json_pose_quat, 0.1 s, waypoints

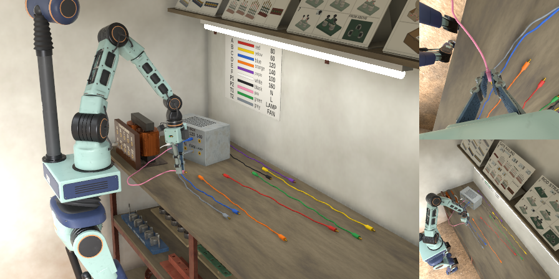R 417 88 91, 6 -7 -100, 76 65 0, 12. Base. Camera -510 -1988 966, 43 84 -31, 89 -46 -1
{"arm": {"position": [0.417, 0.088, 0.091], "rotation": [0.043, 0.417, 0.908, -0.021], "gripper": 0.012}, "base": [0.000, 0.000, 0.000]}

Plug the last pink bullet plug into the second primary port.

{"arm": {"position": [0.382, 0.141, 0.094], "rotation": [0.039, 0.367, 0.929, -0.019], "gripper": 0.000}, "base": [0.000, -0.001, 0.000]}
